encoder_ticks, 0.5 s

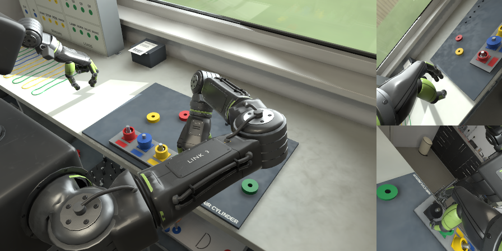R joints 95 24 -105 84 120 -107 -140, 409 -145 70, -1 0 -100, -94 -34 1, 59, tips 15 10 124, 24 83 125, 7 84 125, -10 40 66, -21 39 59. L joints 77 86 -66 125 84 -65 21, 408 321 158, -1 0 -100, -94 34 1, 31, tips 15 -24 124, 24 -70 125, 6 -70 125, -10 -40 66, -21 -39 60. Torso joints 398. Base. Camera -62 -485 709, 59 48 -65, 61 -79 -2
3128,2324,854,3008,3408,834,456,59,15,10,124,24,83,125,7,84,125,-10,40,66,-21,39,59,2925,3031,1298,3470,3002,1306,2283,31,15,-24,124,24,-70,125,6,-70,125,-10,-40,66,-21,-39,60,398,0,0,2048

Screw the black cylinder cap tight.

3155,2283,801,3049,3338,825,285,59,15,10,124,24,84,125,7,83,125,-10,40,66,-21,39,59,2924,3031,1297,3470,3001,1307,2284,31,15,-24,124,24,-70,125,6,-70,125,-10,-40,66,-21,-39,59,398,0,0,2048
